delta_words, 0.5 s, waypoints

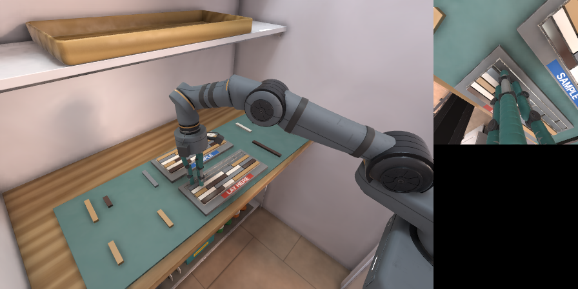R -46 565 530, 11 99 -11, -69 15 71, 24. Camera 612, 2 61 79, 100 -4 0

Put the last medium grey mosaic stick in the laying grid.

R left 2 down 3 away 3 tipleft 3 close 5
